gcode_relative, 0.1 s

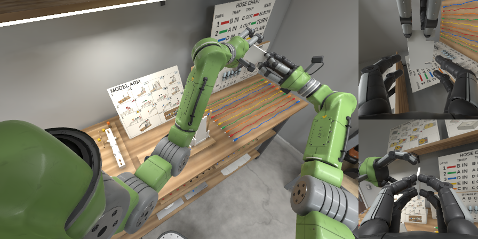R 724 25 481, 29 93 21, 95 -26 -15, 0, tips 19 -8 146, 18 7 146, -18 8 146, -18 -7 146. L 729 98 500, 93 -26 -25, -16 30 -94, 70, tips 19 43 145, 18 -43 145, -18 -43 145, -18 43 146. Base. Head 29 49. Camera 106 37 774, 58 32 -75, 48 -88 0

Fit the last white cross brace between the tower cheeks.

T1 G91 G1 X-17.7 Y5.9 Z-14.9 A0.2 B0.7 C-0.2 S0.0
T2 G91 G1 X-3.1 Y1.4 Z21.9 A0.0 B0.0 C0.0 S69.5
